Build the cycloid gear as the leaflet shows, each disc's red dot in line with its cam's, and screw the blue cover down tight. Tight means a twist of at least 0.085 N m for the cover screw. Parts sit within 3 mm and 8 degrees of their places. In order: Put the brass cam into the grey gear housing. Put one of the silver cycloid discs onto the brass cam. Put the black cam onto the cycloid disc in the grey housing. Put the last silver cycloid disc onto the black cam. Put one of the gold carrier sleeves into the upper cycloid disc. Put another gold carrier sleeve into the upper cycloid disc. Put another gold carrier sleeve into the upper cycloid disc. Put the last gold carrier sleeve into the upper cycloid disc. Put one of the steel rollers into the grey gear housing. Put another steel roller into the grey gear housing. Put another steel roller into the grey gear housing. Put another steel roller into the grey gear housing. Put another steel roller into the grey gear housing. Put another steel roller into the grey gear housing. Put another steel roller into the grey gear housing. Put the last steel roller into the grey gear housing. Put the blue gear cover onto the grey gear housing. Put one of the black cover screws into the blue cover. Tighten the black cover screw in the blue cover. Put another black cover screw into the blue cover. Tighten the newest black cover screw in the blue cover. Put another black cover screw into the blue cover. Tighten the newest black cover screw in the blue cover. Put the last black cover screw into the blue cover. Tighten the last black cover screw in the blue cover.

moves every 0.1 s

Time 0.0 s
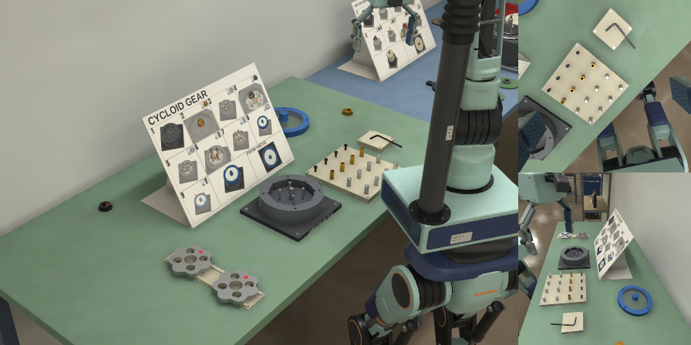C533 R582684679500600500596500526138e612598599

R500500500500500500460
R499504505500497500460
R498510512500492500460
R496520523500484500460
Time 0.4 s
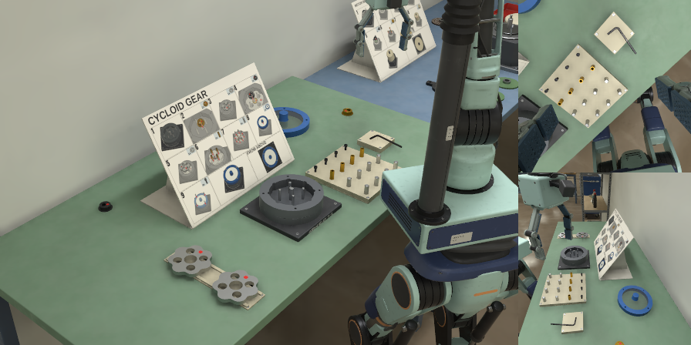C533 R581686683500600500594500534108e611598601

R495529534500477500460
R494535542500472500460
R493537545501470501466
R493538545501469501500
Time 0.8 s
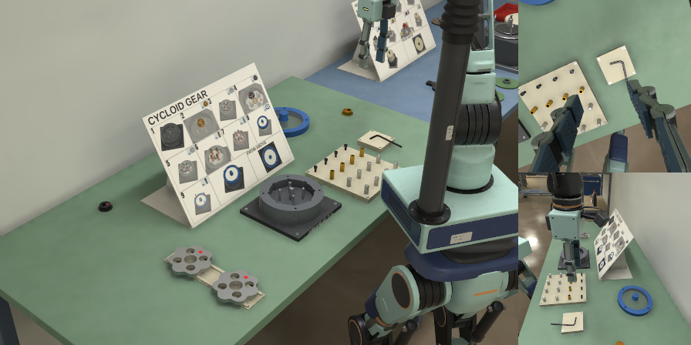C533 R578701701500600499571501570052e610605621

R493538545501469500500
R493538546501469500500
R493539546501468501500
R494538546502469501500
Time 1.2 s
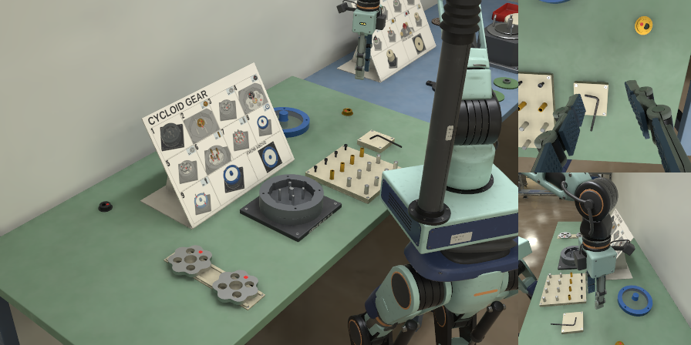C533 R576718720500600499531501595052e609618643

R493538546502469501500
R493538545502469500500
R493539546502469500500
R494539539502474500500
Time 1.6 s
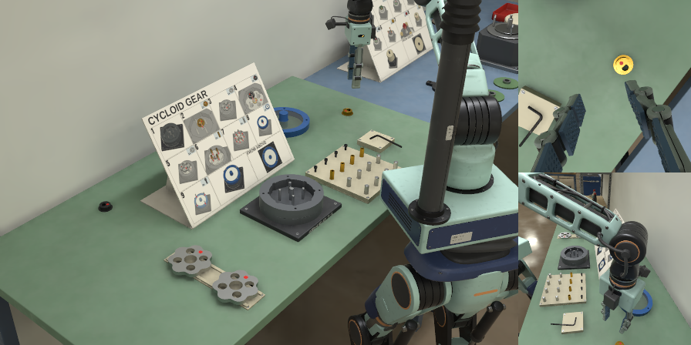C533 R573735740500600499486501599052e607639661

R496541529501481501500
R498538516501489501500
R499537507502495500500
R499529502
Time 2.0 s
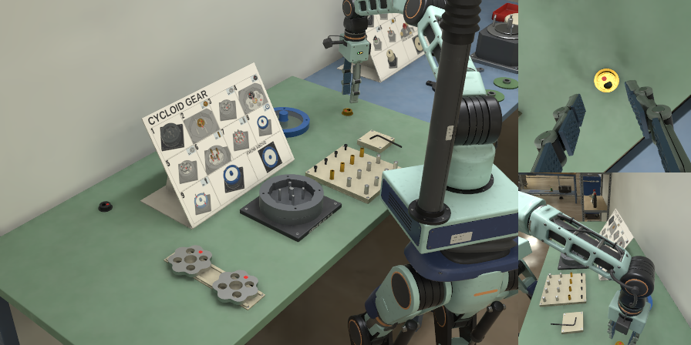C533 R572751746500600499472501596052e604655668

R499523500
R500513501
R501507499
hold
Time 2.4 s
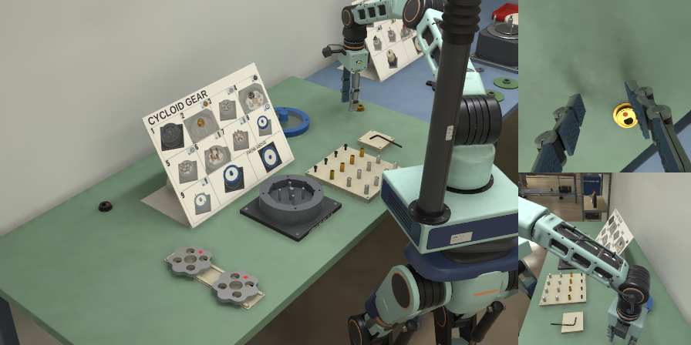C533 R572756746500600500472500596052e604658669

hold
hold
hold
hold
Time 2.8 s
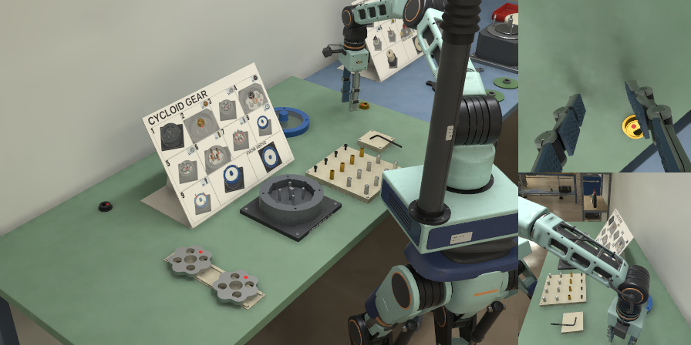C533 R572756746500600500472500596052e604657669

R501499501
R505495505500496500500
R513492511500491500500
R524497520500484500500
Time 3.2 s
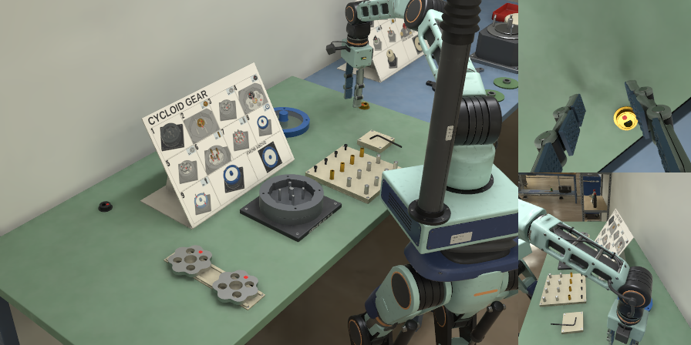C533 R576754749500600500463500593052e605659670

R531504526500479500500
R528507522500482500500
R519505515500488500500
R509502508501494500500
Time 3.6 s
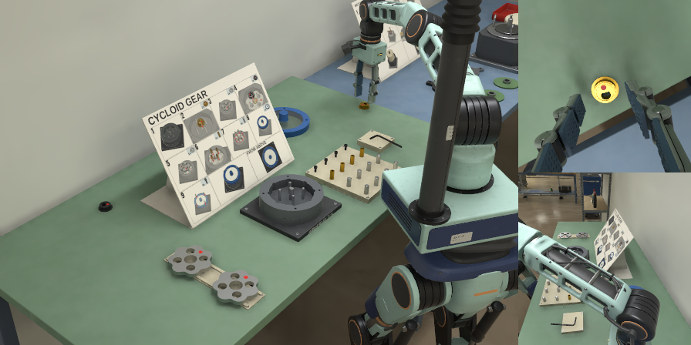C533 R586756757500600500443500582052e607671673

hold
hold
hold
R500506500500500500500
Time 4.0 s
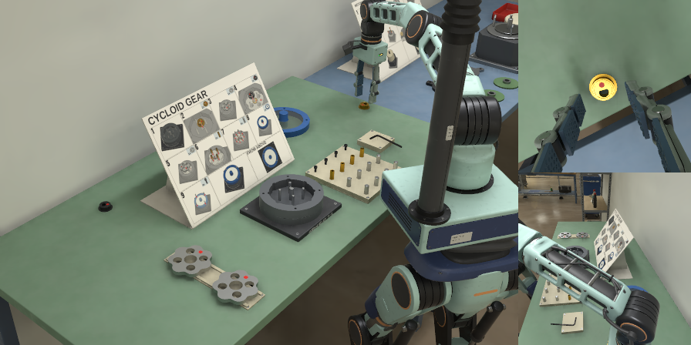C533 R586756757500600501442499582052e608671673

R500511499
R500514499
R500513500
R500509500
